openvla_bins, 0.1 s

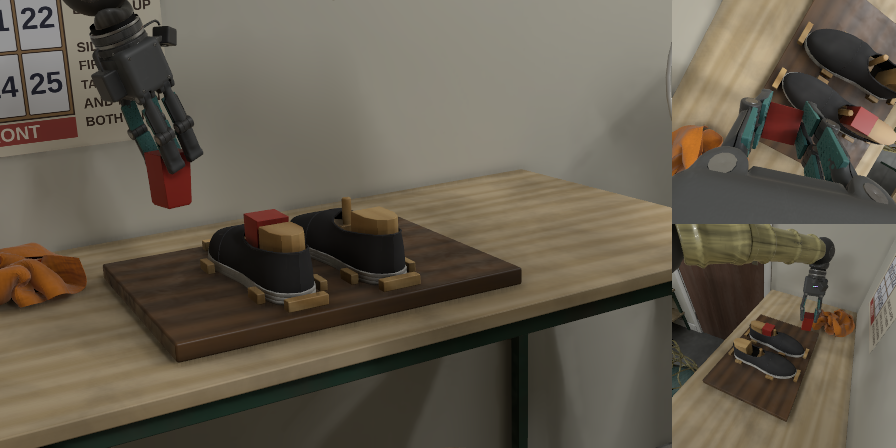R -212 -95 1214, 31 83 47, 65 17 -74, 40. Camera 392, -5 -96 -26

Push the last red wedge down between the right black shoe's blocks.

144 123 123 126 104 121 65
